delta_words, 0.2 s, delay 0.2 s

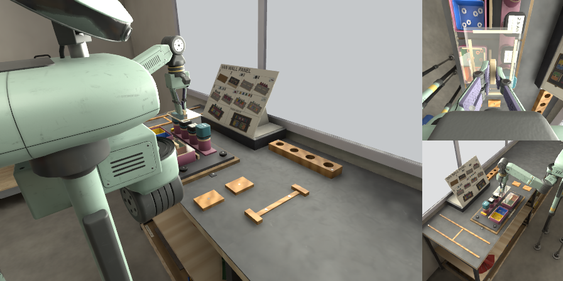R -145 306 995, 0 100 -1, 82 0 57, 11. Base. Camera 514, -3 42 91, 100 7 0

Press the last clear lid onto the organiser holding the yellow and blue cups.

R left 94 down 42 away 56 cw 1 close 11 B500500500
